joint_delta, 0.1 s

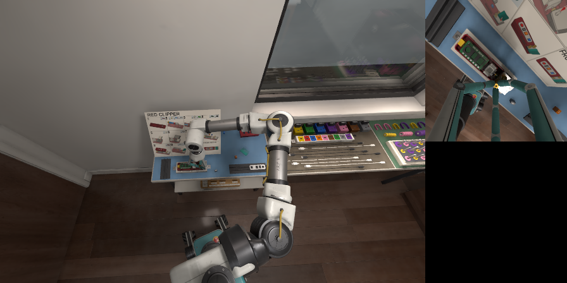R joints 108 39 -114 104 -83 74 -23, 481 -104 58, -2 -1 -100, -9 -100 1, 7, tips 0 -9 199, 9 5 199, -10 4 199. Torso joints 303. Base. Head -22 60. Camera 103 -31 1008, 46 -19 -87, -38 -92 0

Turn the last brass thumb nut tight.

R513503483503511485823493t500510496i484495495m514492494 T499 B500500500
